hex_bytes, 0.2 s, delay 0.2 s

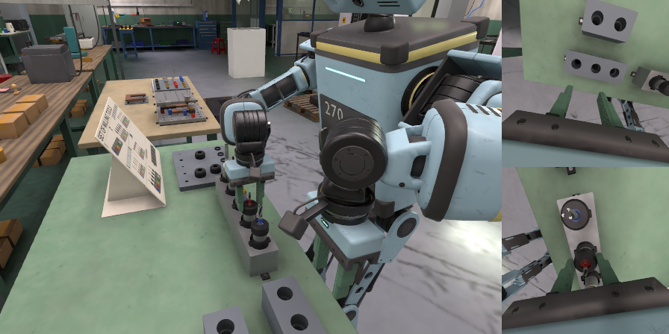R 0 438 606, 1 100 -1, -94 0 -35, 40. L 122 355 309, 0 100 0, -31 0 95, 46. Base. Camera 1413, 0 48 88, 100 -1 0

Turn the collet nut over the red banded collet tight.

800800800800800800882800800800800800800944800800800
